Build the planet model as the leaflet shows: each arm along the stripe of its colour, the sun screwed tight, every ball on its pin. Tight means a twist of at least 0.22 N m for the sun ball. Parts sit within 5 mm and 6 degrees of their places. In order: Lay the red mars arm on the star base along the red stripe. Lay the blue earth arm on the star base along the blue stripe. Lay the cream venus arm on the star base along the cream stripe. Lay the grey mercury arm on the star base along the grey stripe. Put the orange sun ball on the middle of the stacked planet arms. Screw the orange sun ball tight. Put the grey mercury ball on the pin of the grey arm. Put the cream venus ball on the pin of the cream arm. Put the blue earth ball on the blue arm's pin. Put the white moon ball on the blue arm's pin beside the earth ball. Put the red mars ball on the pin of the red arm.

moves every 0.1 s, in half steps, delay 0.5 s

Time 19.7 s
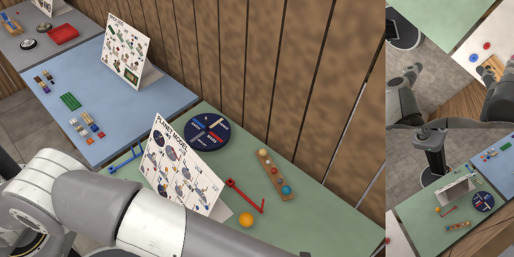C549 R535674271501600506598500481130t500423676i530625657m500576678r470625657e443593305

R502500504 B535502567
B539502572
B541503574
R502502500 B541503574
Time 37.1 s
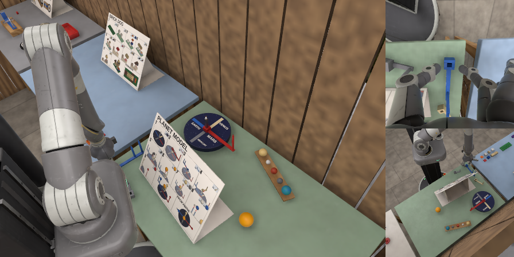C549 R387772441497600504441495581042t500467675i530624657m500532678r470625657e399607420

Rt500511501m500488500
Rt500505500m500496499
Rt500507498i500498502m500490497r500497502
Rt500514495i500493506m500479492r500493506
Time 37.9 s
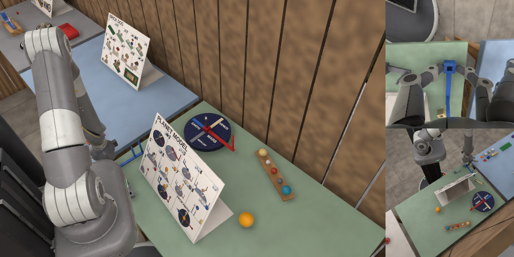C549 R387774441497600504441495580027t500474676i530624657m500524678r470625657e398608421

Ri500492505r500492505
Rt500521492i500492505m500470487r500492505
R500492500t500520492i500492505r500492505
R502478502i500492505r500492505
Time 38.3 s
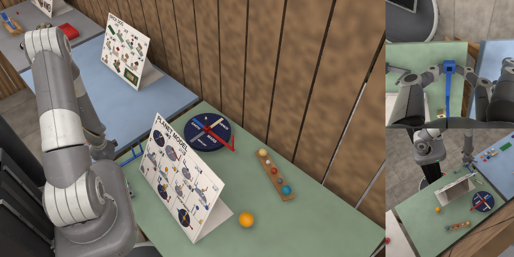C549 R387774441497600504441495580021t500476675i530616664m500520677r470616664e398608421

R509466520500494500500i500492504m500471487r500492504
R522462551500484498500
R535464581500474498500
R542470602500468500500t500519492i500496502r500496501
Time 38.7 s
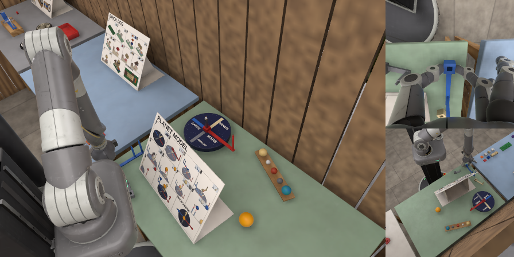C549 R387774441497600504441495580021t500476675i530607670m500521677r470607670e398607421

R546474608500466500500
R548476610500466500500
R546476608502466500500
R550476608502464500500
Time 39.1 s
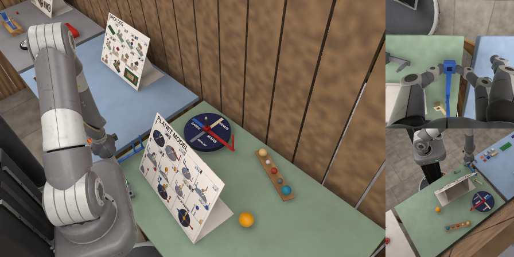C549 R390767448497600504434495575021t500476675i530598675m500521677r470598675e410603420

R556474602502462500500
R564474597502460500500
R575472585504458500500
R589470572504456500500
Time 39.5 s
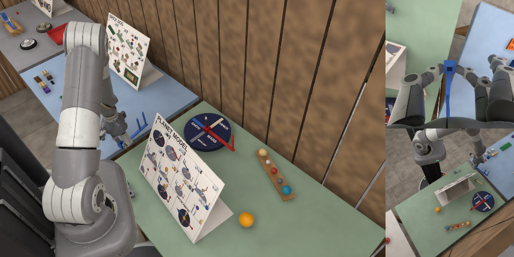C549 R400761472497600503417495555021t500476675i530595676m500521677r470594676e430609423

R600468552504454500500
R609468532504454500500
R614470512502456500500
R616472495502458498500
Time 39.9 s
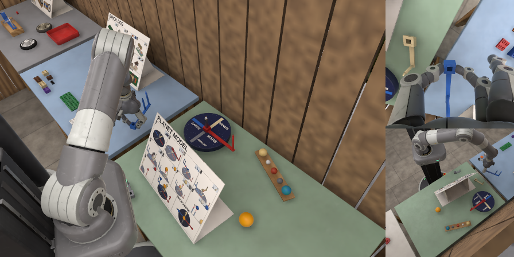C549 R413755494496600503404495528021t500476675i530595677m500521677r470594676e443619425

R613474480502460500500
R611474468502464500500
R614474462502466500500
R612476460502466500500
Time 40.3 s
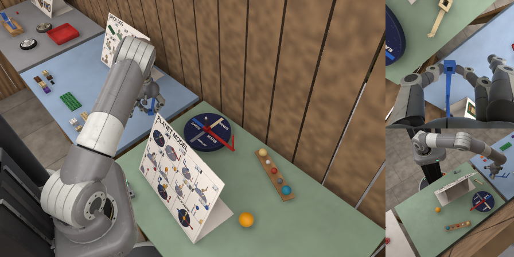C549 R436748504494600503400494493021t500476675i530595677m500521677r470594676e457623422

R610478462500466500500
R607480464500466500500
R593490468500470500500
R573504473500478500500
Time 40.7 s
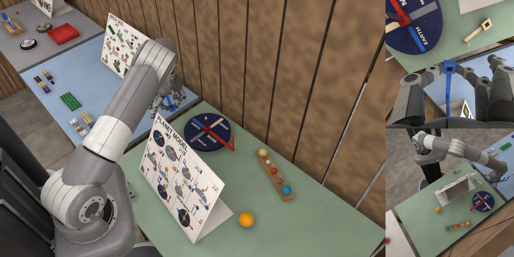C549 R462742499493600502407495464021t500476675i530595677m500521677r470594676e470621412

R545514484500486500500
R518516493
R502514498
hold
